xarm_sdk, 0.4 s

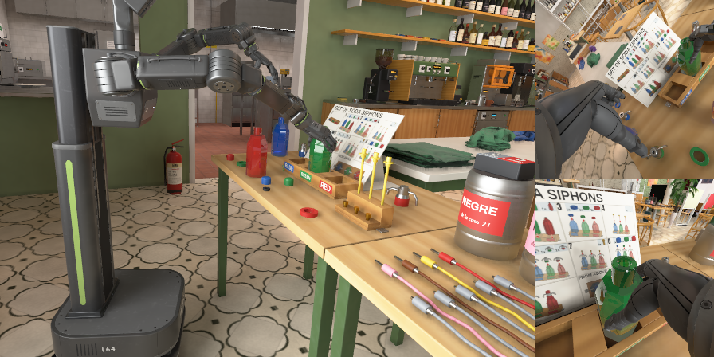R 735 -40 891, 28 50 -82, 88 -48 1, 74, tips 12 -5 104, 17 84 106, 3 81 106, -11 79 103, -23 81 89. L 540 225 1102, 0 0 -100, -100 0 0, 81, tips 13 10 103, 18 -89 104, 3 -90 105, -11 -90 102, -24 -88 86. Base. Camera 376 -1284 1123, 13 95 -28, 99 -12 5
right.set_servo_cartesian([735.0, -39.8, 890.6, 179.3, -34.9, 61.6])
right.set_gripper_position(785)
right.move_thumb(11.7, -4.5, 104.4)
right.move_index(16.9, 84.2, 105.8)
right.move_middle(2.8, 80.8, 105.7)
right.move_ring(-11.0, 79.1, 102.6)
right.move_little(-23.2, 81.0, 89.4)
left.set_servo_cartesian([540.1, 224.5, 1102.3, 179.9, 0.0, -90.0])
left.set_gripper_position(850)
left.move_thumb(12.6, 10.4, 103.3)
left.move_index(17.7, -89.0, 104.2)
left.move_middle(3.3, -89.5, 105.2)
left.move_ring(-10.5, -90.1, 102.1)
left.move_little(-23.7, -87.9, 85.7)
base.move(0.0, 0.0, 0.0)

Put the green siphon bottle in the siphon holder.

right.set_servo_cartesian([734.4, -40.5, 881.0, 179.3, -34.9, 61.6])
right.set_gripper_position(632)
right.move_thumb(14.9, 47.3, 98.5)
right.move_index(15.6, 61.6, 108.7)
right.move_middle(3.3, 66.0, 104.2)
right.move_ring(-9.7, 72.5, 103.1)
right.move_little(-23.8, 80.9, 89.4)
left.set_servo_cartesian([539.5, 224.6, 1102.3, 180.0, 0.0, -90.0])
